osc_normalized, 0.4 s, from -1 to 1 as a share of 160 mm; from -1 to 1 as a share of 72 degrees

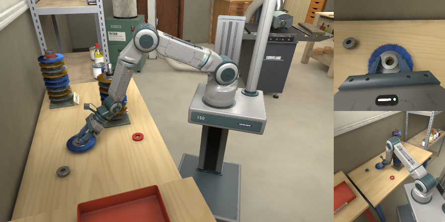R 372 -601 40, 52 -56 -64, -74 -67 0, 47. Base. Camera 1102 27 730, -82 -23 -52, -28 96 1

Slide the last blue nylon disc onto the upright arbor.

[-0.056, 0.114, 0.536, 0.002, 0.002, 0.027, 0.34, 0.000, 0.000, 0.000]
